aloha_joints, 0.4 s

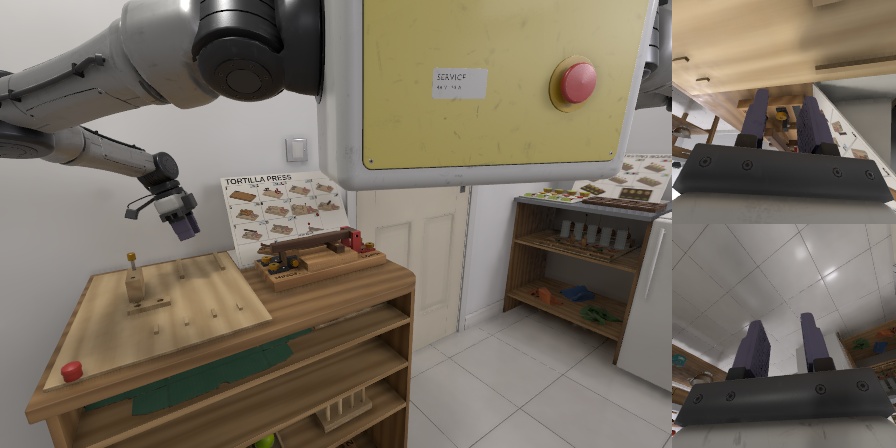R joints 78 79 -81 125 -94 88 140, 390 -381 277, 1 0 -100, 100 -6 1, 35. L joints 60 72 -78 90 99 -69 -80, 470 458 147, -2 -31 -95, 100 -4 -1, 32. Torso joints 471. Base. Camera -349 197 367, 95 -15 -26, -16 -99 -2
[1.046, 1.253, -1.368, 1.570, 1.729, -1.209, -1.393, 0.34, 1.353, 1.373, -1.420, 2.186, -1.646, 1.538, 2.443, 0.37, 0.471, 0.000, 0.000, 0.000]

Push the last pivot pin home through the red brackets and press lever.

[0.985, 1.256, -1.294, 1.176, 1.974, -1.384, -1.926, 0.35, 1.353, 1.373, -1.421, 2.186, -1.646, 1.539, 2.443, 0.37, 0.471, 0.000, 0.000, 0.000]
